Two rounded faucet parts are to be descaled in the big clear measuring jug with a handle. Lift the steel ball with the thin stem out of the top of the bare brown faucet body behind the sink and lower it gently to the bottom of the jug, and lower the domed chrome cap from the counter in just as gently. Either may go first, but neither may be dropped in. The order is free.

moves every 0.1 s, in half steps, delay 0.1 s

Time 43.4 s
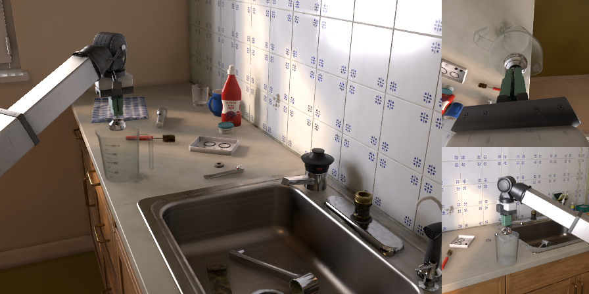C521 R425605576500600501411501454003e412567556

R500562491496498503500
R499562493495500504500
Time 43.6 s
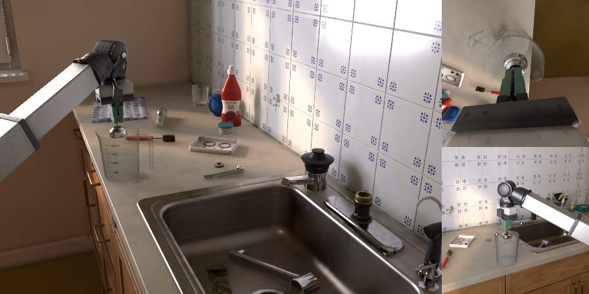C521 R425610576500600500412500453003e412570556

R500558496495500504500
R500550496495500504500
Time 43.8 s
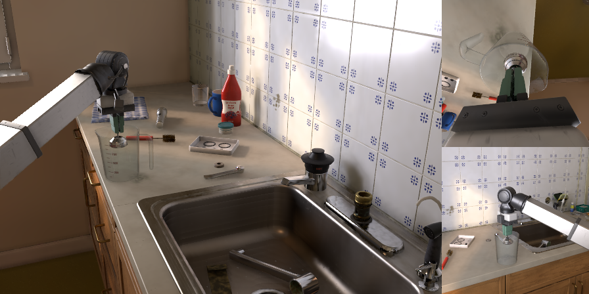C521 R425617575498600498412498453003e412577556

R500540496496500503500
R501526498497500501500
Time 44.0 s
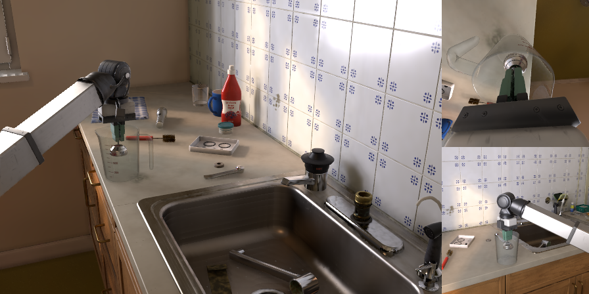C521 R425623575497600496412495453003e413582557

R501514498497500501500
R501506498
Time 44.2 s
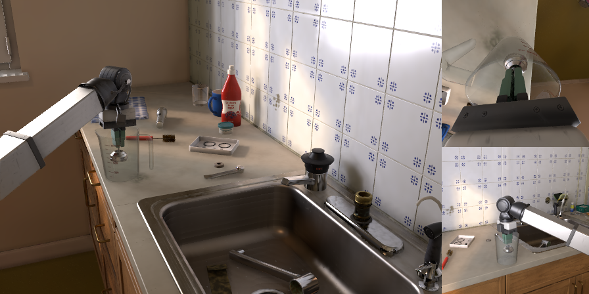C521 R425627575496600495412494453003e413585557

hold
R499498497
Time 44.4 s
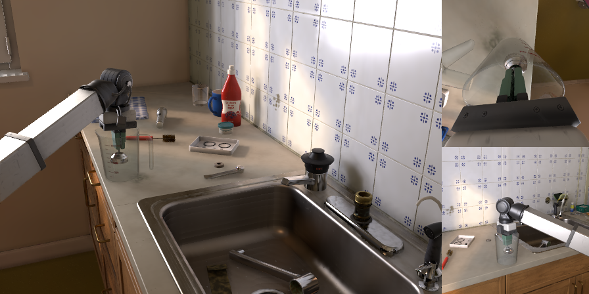C521 R425628575496600494412494453003e413586557

hold
hold
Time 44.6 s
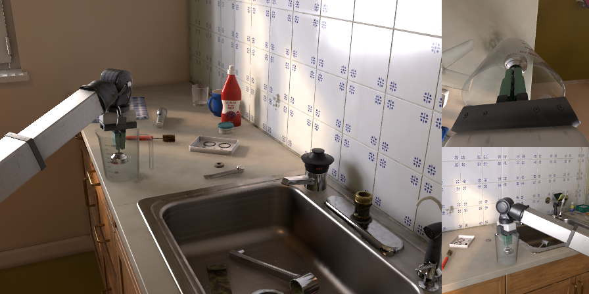C521 R425628575496600494412494453003e413587557

hold
R501500498
R501506498
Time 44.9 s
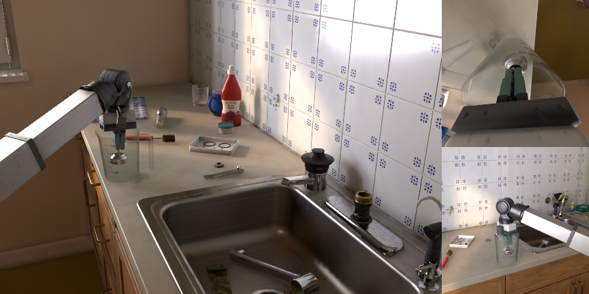C521 R425628575496600494412494453003e413587557

R501514498
R501518498
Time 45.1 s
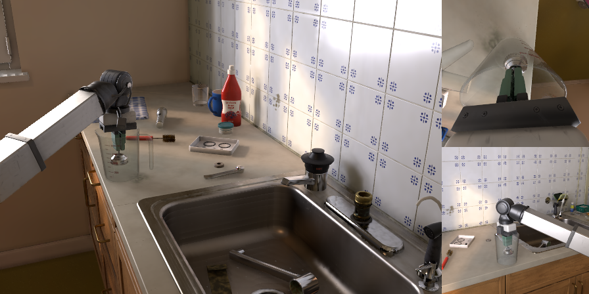C521 R425630575496600494412494453003e413589557

R501520498
R501518498
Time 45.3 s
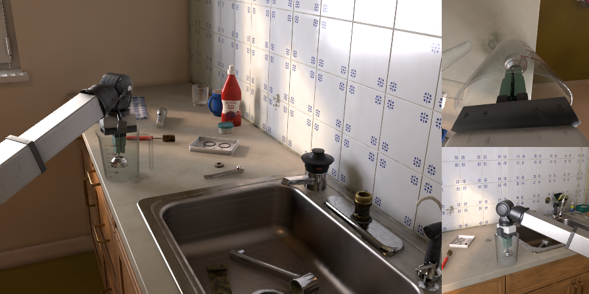C521 R425632575496600494412494453003e413591557

R501518498
R501516498
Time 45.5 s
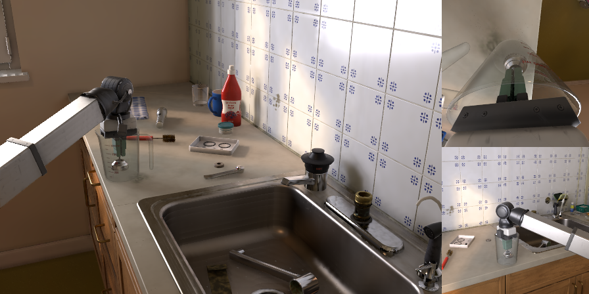C521 R425634575496600494412494453003e413593557

R499512497
R499508497
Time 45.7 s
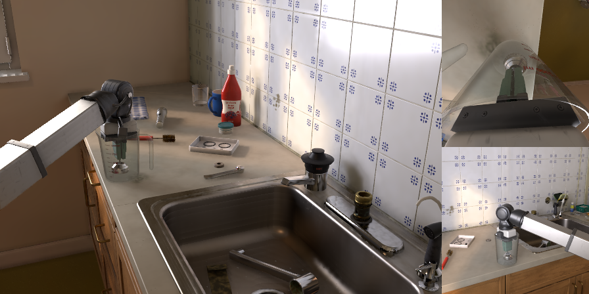C521 R425637575496600494412494453003e413595557

R501504498
hold
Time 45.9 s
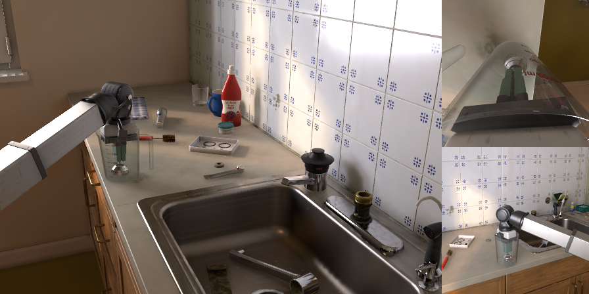C521 R425637575496600494412494453003e413595557

hold
hold
R501498498499500502519
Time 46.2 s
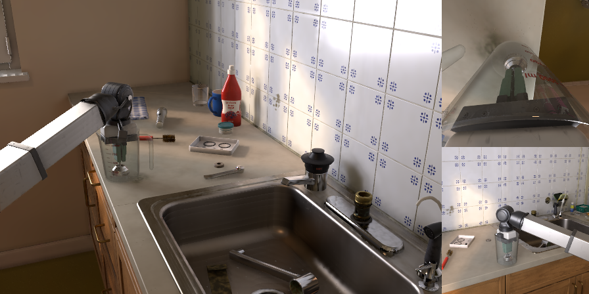C521 R425638575496600494412494453003e413595557

hold
R501498498500500500500
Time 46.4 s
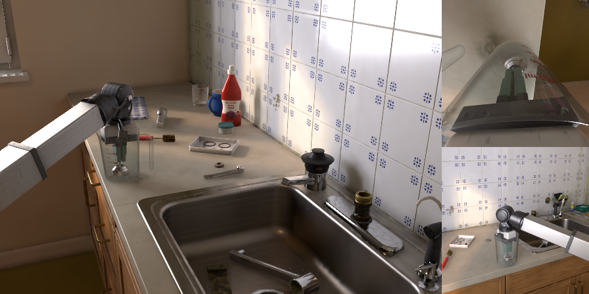C521 R425638575496600494412494453021e413595557

hold
hold
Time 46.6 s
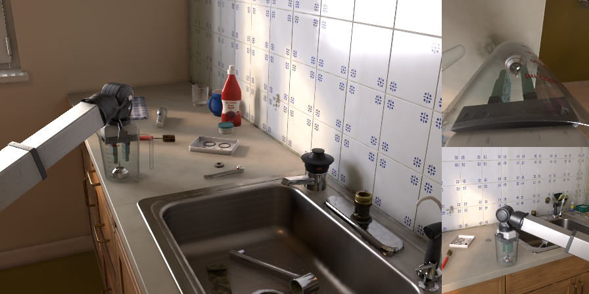C521 R425638575496600494412494453022e413595557

hold
R499488497
R499478497
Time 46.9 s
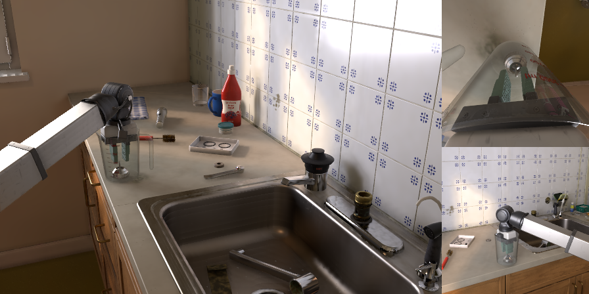C521 R425638575496600494412494453022e413596557

R501470498
R501466498
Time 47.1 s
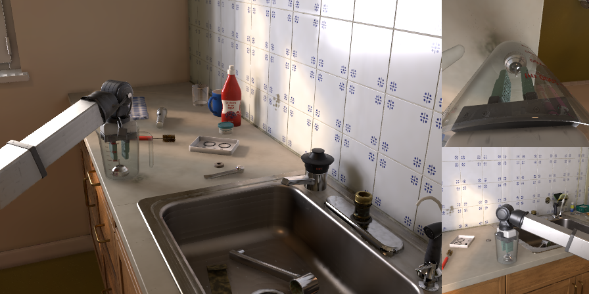C521 R425635575496600494412494453022e413594557

R501464498
R501462498
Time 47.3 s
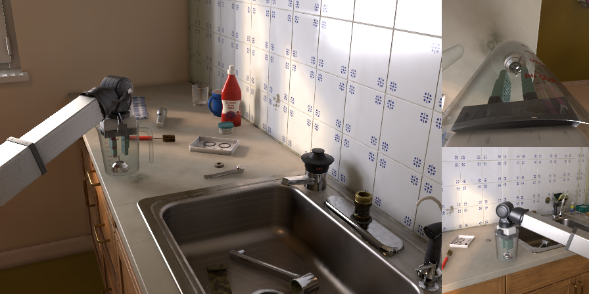C521 R425631575496600494412494453022e413589557

R501452498504500497500
R501438498509500496500
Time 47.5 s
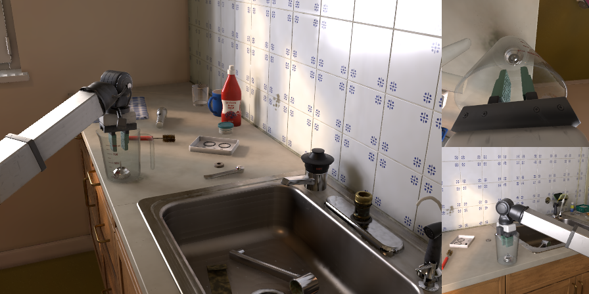C521 R425626575497600495412495453022e413585557

R502424501513500493500
R502412501517500489500
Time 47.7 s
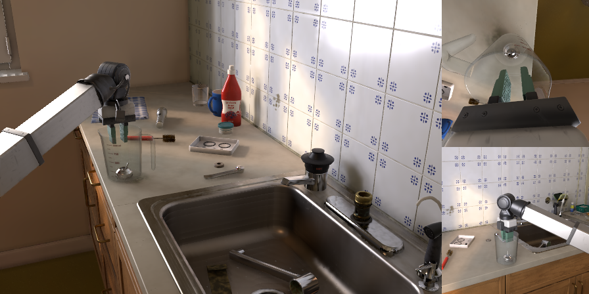C521 R425621575498600498412498453022e413582556

R498410495521500486500
R494412486524500485500
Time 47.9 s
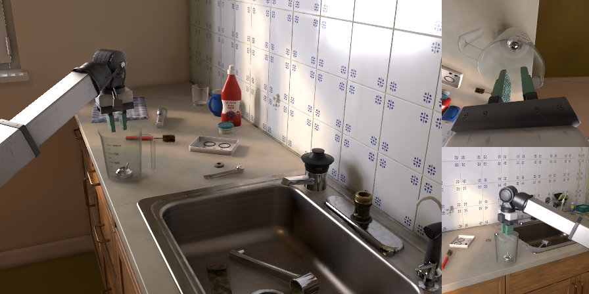C521 R425611575503600505412505453022e411574554

R491420479525500484500
R487432477524500485500
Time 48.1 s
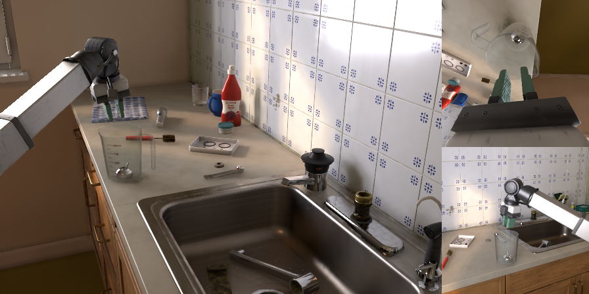C521 R424600573510598516413517454022e406563546

R488452480519500490500
R494468486513500493500
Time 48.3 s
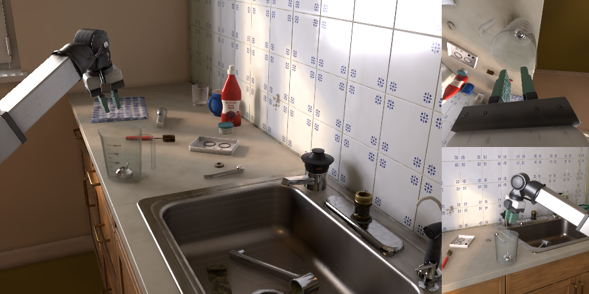C521 R423596572514597522413523456022e404560543

R498484492
R500494496501500498500
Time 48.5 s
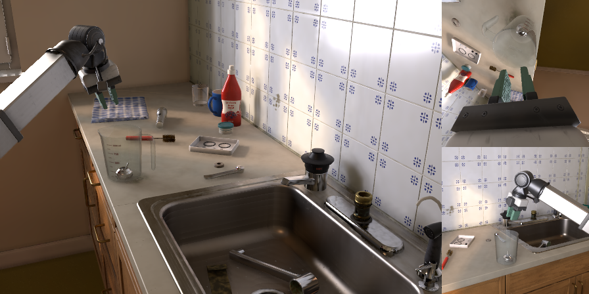C521 R422593570516595526414526457022e402558539

R501498498
hold
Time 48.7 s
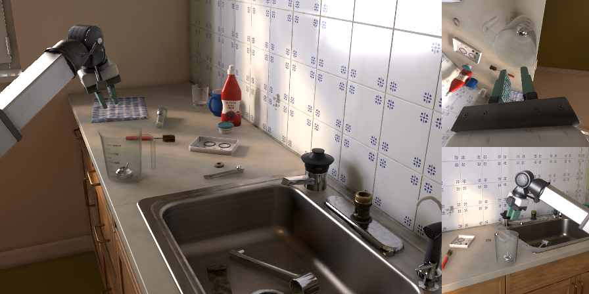C521 R422593570516595526414527457022e401558539

hold
hold
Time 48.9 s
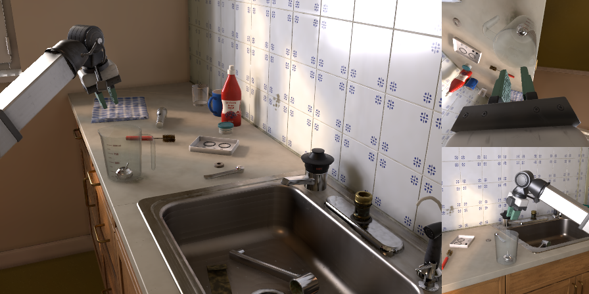C521 R422593570516595526414527457022e401558539

hold
hold
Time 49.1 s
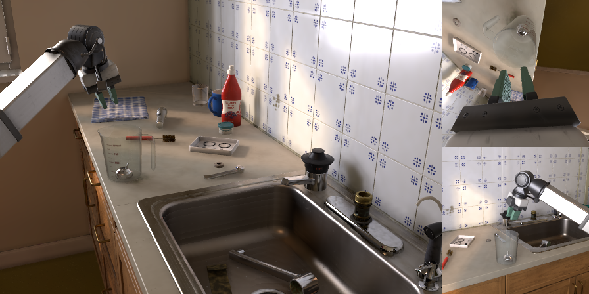C521 R422593570516595526414527457022e401558539

hold
hold
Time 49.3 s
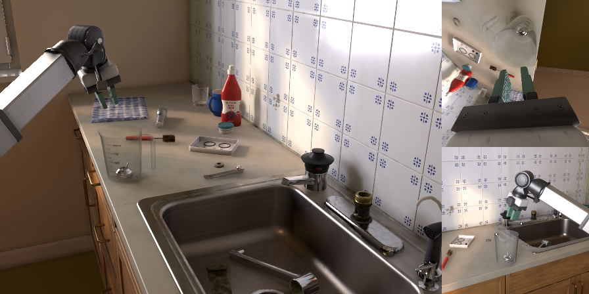C521 R422593570516595526414527457022e401558539

done
